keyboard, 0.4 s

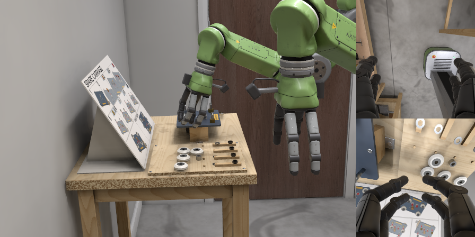R 10 415 1305, -34 94 -8, 25 1 -97, 23, tips 18 -20 147, 18 20 147, -18 19 146, -18 -19 147. L 203 326 799, 0 100 0, 1 0 100, 126, tips 18 74 147, 18 -74 147, -18 -74 147, -18 74 147. Base. Camera 1336, -1 30 95, 100 5 0

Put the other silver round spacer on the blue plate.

R> d11 f36 s69 i1 e32 j7
